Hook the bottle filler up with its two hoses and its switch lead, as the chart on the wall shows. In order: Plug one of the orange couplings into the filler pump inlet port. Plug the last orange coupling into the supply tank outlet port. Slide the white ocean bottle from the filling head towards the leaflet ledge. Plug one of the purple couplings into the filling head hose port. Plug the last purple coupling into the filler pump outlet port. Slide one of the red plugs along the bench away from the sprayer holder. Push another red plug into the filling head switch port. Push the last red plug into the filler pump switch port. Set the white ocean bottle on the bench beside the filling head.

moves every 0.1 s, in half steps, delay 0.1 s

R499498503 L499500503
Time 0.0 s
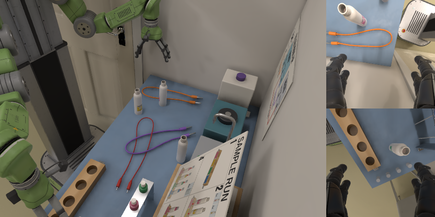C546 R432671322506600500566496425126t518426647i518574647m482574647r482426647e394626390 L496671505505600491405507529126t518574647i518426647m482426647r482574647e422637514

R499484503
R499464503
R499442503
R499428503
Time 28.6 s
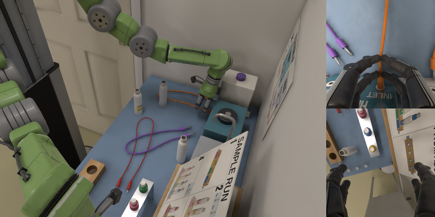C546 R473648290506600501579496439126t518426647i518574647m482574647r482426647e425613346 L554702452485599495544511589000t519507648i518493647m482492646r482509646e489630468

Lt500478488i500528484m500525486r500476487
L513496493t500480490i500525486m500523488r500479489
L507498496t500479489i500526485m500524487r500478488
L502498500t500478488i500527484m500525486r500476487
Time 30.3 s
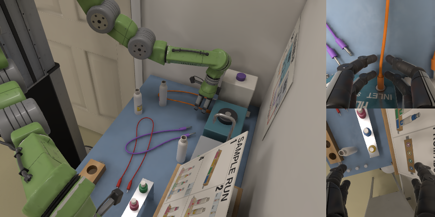C546 R474649290506600501579496439126t518426647i518574647m482574647r482426647e425613346 L554703452486599494544511589018t519518647i518484647m482483647r482517647e486632468

Lt500501500i500498500m500498500r500502500
L497482505500498498500t500502500
L494462510500496492500
L492460512499494484500
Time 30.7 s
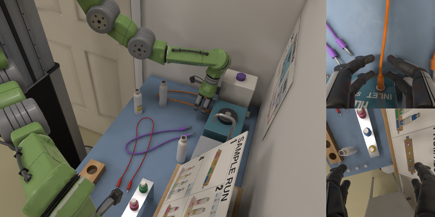C546 R474649290506600501579496439126t518426647i518574647m482574647r482426647e425613346 L554702452487599494543511590023t519520647i518480647m482480647r482520646e486632469

L493472514497492478500
L493486514496490474500
L495494513495488470500
L497504513495488468500
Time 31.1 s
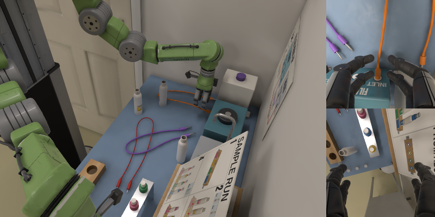C546 R474648290506600501579496439126t518426647i518574647m482574647r482426647e425613346 L553695454502600492539506592025t519521646i518480647m482480647r482520646e475638471

L499508515497488468500
L501512516497488468500
L504512520495488466500
L510512528493488467500
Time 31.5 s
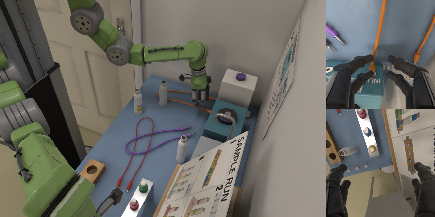C546 R474649290506600501579496439126t518426647i518574647m482574647r482426647e425613346 L554697457525596491532501595025t519521646i518480647m482479647r482520646e462645473

L514510538491490467500
L520504545490490465500
L523502548492490465500
L525500548492490465500
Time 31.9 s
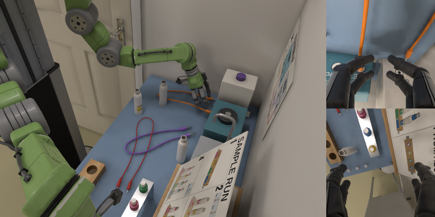C546 R474649290506600501579496439126t518426647i518574647m482574647r482426647e425613346 L558698464547587488525500597025t519521646i518480647m482479647r482520646e451649476

L523500548492490465500
L521504547493492467500
L517508541495494470500
L514518536496494474500
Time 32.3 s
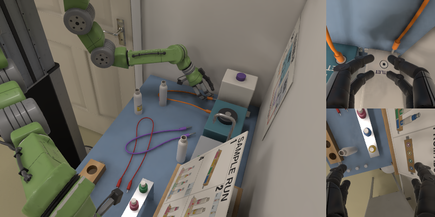C546 R474648290506600501579496439126t518426647i518574647m482574647r482426647e425613346 L564698473567573487519501598025t519521646i518480647m482479647r482520646e444651478

L513526530497494478500
L509530521499496484500
L505530511
L501520506499498496500
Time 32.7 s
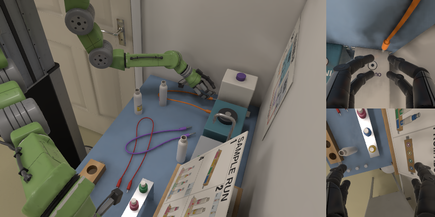C546 R474648290506600501579496439126t518426647i518574647m482574647r482426647e425613346 L567702479578562488516500599025t519521646i518480647m482479647r482520646e442652478

L498508502
L496502501
hold
hold
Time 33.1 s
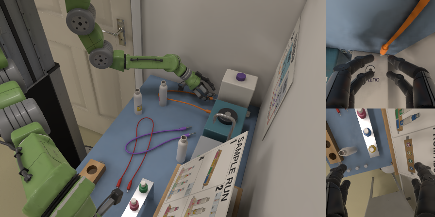C546 R474648290506600501579496439126t518426647i518574647m482574647r482426647e425613346 L567705480579560488515500599025t519521646i518480647m482479647r482520646e442652478

L501504506500498500500
L505508513500496500500
L505518513
L502524508
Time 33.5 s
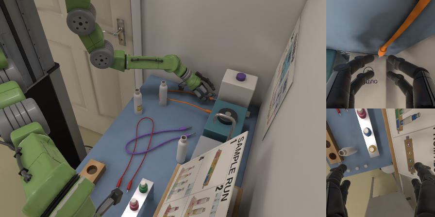C546 R474649290506600501579496439126t518426647i518574647m482574647r482426647e425613346 L568707481579560489513500599025t519521646i518480647m482479647r482520646e443652478

L498524502
L498514500
L498504500
hold
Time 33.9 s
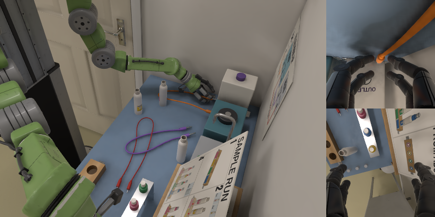C546 R474648290506600501579496439126t518426647i518574647m482574647r482426647e425613346 L568711481579560490513500599025t519521646i518480646m482479647r482520646e445652479

Lt500499500i500501500m500502500r500499500
Lt500495500i500505500m500505500r500495500
hold
Lt500495500i500505500m500505500r500495500
Lt500495500i500505500m500505500r500495500
